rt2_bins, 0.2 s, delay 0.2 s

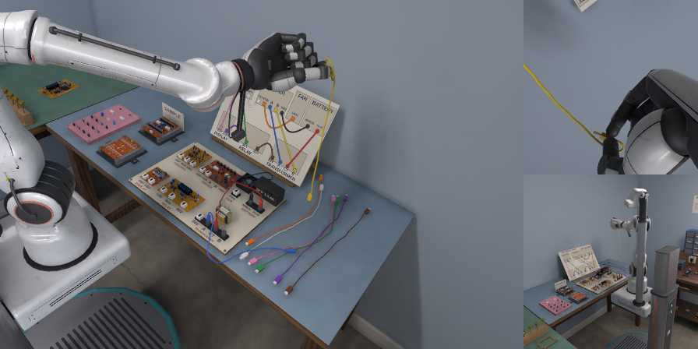R 577 -369 1374, 58 -78 23, 82 54 -21, 0, tips 23 54 155, 26 77 157, 10 64 89, -15 61 80, -31 59 72. Base. Camera -122 -700 1719, 62 42 -66, 63 -77 11

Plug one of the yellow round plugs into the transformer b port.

0 118 92 126 119 131 126 255 128 128 128 128 128 128 128 128 128 128 128 128 128 128 128 128 128 128
